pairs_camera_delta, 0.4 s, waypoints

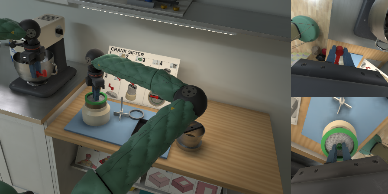R -244 -1 1284, -10 83 55, 49 52 -70, 17. L -502 -106 1200, -9 83 55, 28 -51 81, 23. Camera 872, 9 -83 -55

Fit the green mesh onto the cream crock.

R: position x=+0 y=+7 z=+5 grip=-17 | L: position x=-1 y=+0 z=+0 grip=-23
